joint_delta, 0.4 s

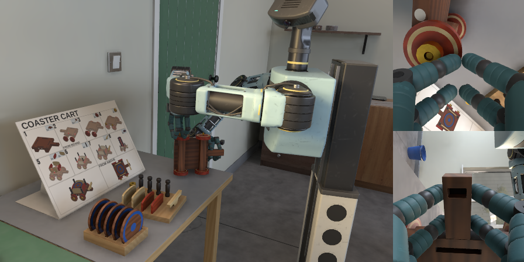R joints 74 57 -125 81 -4 91 41, 307 -193 77, -50 87 1, 1 -1 100, 19, tips 18 -18 130, 19 17 130, -19 18 130, -19 -18 130. L joints 91 0 -87 78 -90 93 -156, 435 -86 166, 0 0 -100, -58 81 0, 0, tips 19 11 129, 19 -5 127, -19 -9 129, -19 8 129. Torso joints 680. Base. Camera 157 1051 533, 17 -94 -28, -98 -20 5

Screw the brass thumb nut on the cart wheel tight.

R504494500496494504503485t500525488i500462476m500462477r499539473 L500491498490499498423516t500503502i500486506m500495502r500505502 B500500500
